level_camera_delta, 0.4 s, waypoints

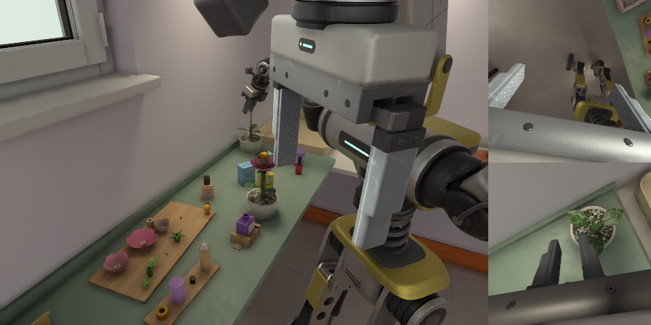R 20 445 1322, -32 90 30, 68 0 73, 24. L 62 137 227, 0 100 0, -36 0 93, 110. Base. Camera 655, 0 46 89, 100 -1 0

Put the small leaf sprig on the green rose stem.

R455524362498498499500 L500500500 B500500500
